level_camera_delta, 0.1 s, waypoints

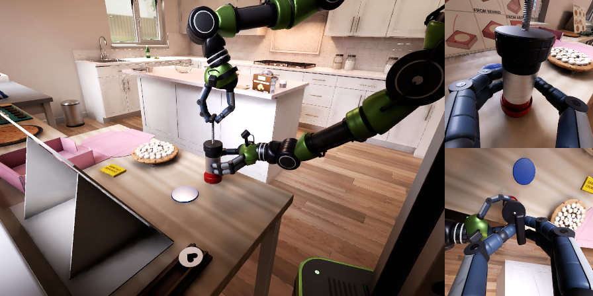R -18 204 647, -16 99 3, -97 -16 18, 10, tips 0 -12 145, 12 15 147, -12 15 147. L -15 357 649, -95 22 -21, -22 -1 98, 43, tips 0 30 145, 12 -29 146, -12 -30 146. Base. Camera 417, 1 42 91, 100 -3 0

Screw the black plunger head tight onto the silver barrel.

R497484498501472504508t500494500i500505499m500505499 L501499500499501500485t500478493i500518494m500518495 B500500500
